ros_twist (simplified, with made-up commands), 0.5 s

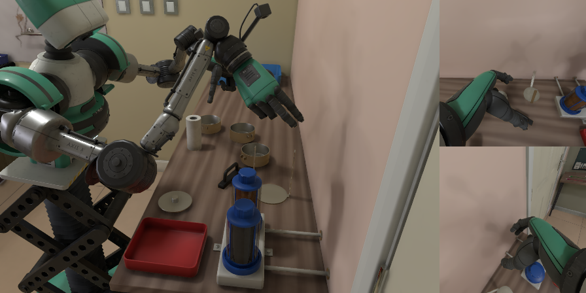R 637 -139 369, 61 31 -73, 31 -94 -14, 68, tips 15 6 124, 24 88 126, 6 88 125, -10 40 66, -21 39 60. L 483 139 281, 18 -49 -85, -93 -36 1, 96, tips 15 12 123, 23 -106 124, 6 -106 125, -10 -40 66, -21 -39 60. Base. Camera 571 -840 656, -10 87 -48, 99 12 0

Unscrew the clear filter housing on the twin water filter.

right_twist: {linear: {x: -0.015, y: -0.006, z: -0.069}, angular: {x: -0.02, y: 0.57, z: -0.46}}
right_gripper: {position: 0.068}
right_thumb: {thumb_x: 0.000, thumb_y: 0.000, thumb_z: 0.000}
right_index: {index_x: 0.000, index_y: 0.000, index_z: 0.000}
right_middle: {middle_x: 0.000, middle_y: 0.000, middle_z: 0.000}
right_ring: {ring_x: 0.000, ring_y: 0.000, ring_z: 0.000}
right_little: {little_x: 0.000, little_y: 0.000, little_z: 0.000}
left_twist: {linear: {x: -0.078, y: -0.028, z: -0.039}, angular: {x: 0.34, y: 0.11, z: 0.13}}
left_gripper: {position: 0.096}
left_thumb: {thumb_x: 0.000, thumb_y: 0.000, thumb_z: 0.000}
left_index: {index_x: 0.000, index_y: 0.000, index_z: 0.000}
left_middle: {middle_x: 0.000, middle_y: 0.000, middle_z: 0.000}
left_ring: {ring_x: 0.000, ring_y: 0.000, ring_z: 0.000}
left_little: {little_x: 0.000, little_y: 0.000, little_z: 0.000}
cmd_vel: {linear: {x: 0.000, y: 0.000}, angular: {z: 0.000}}
